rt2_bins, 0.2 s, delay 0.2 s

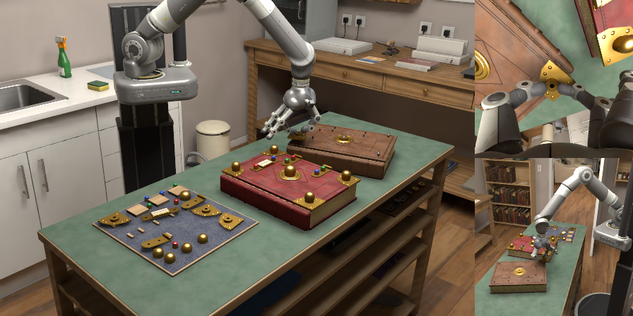R 336 502 967, 0 0 -100, -5 -100 0, 17, tips 0 -24 159, 30 120 161, 0 16 161, -30 120 161. Base. Camera 1832 -203 1616, -87 27 -42, 30 95 0

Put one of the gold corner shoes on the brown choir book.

0 127 128 124 125 130 123 250 128 128 128 128 128 128 128 128 128 128 128 128 128 128 128
